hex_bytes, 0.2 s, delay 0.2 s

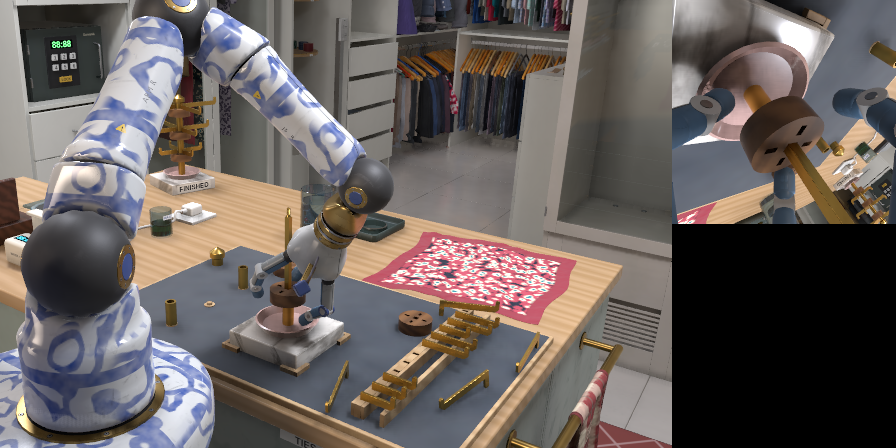R -60 473 1002, -43 82 38, -62 -58 54, 76, tips 0 -46 147, 40 23 147, -40 23 146. Base. Camera 572, 1 34 94, 100 -3 0

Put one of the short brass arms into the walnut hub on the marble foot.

7F27D46B38008008009C780087C8017987BF8008687C9800800800800
